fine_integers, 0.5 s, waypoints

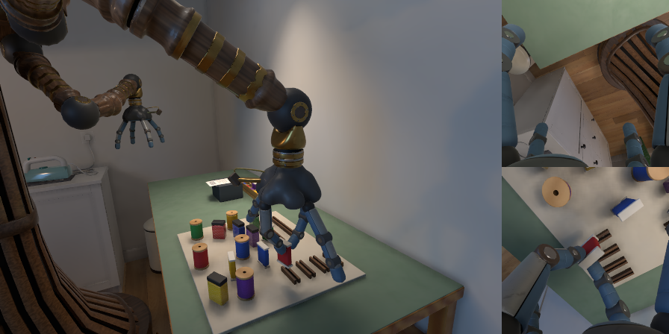R 343 -838 112, 2 6 -100, 99 -16 1, 10, tips 0 -13 179, 132 0 168, 0 16 179, -133 0 168. L 447 139 252, 0 0 -100, 0 -100 0, 195, tips 0 110 179, 110 0 179, 0 -110 179, -110 0 179. Base. Camera -55 -1157 409, 67 70 -24, 71 -70 -5
34266,-83841,11200,-23596,-20140,-826,970,0,-1300,17923,13247,16,16820,-16,1630,17890,-13310,2,16767,44677,13936,25246,-31389,-6,29,19540,0,10971,17885,10982,-1,17879,-2,-10982,17880,-10984,-1,17879,0,0,0

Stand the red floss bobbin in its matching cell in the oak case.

37069,-80987,17200,-23567,-20120,-849,0,0,-795,17670,12346,16,17286,-15,896,17473,-12411,2,17341,44718,13933,25238,-31396,-9,13,19540,0,10971,17885,10982,-1,17879,-2,-10982,17880,-10984,-1,17879,19,-5,4
